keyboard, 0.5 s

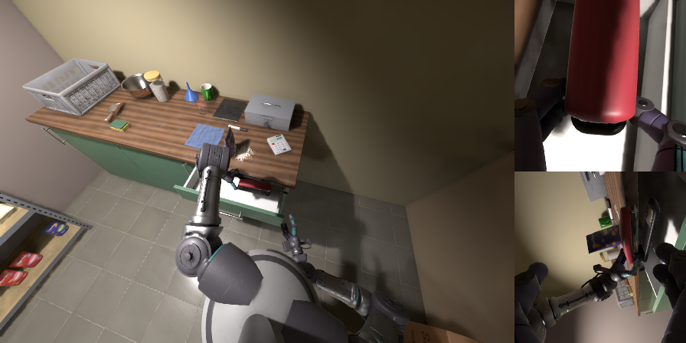R 112 636 192, -21 6 97, -20 97 -11, 68, tips 0 -40 96, 8 40 97, -8 39 97. L -69 696 383, 70 71 -13, -17 -1 -99, 23, tips 0 17 95, 8 -17 97, -8 -17 96. Camera 1505, 0 84 55, 100 0 0

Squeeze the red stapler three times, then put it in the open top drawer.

R> x1 L> f73 x15
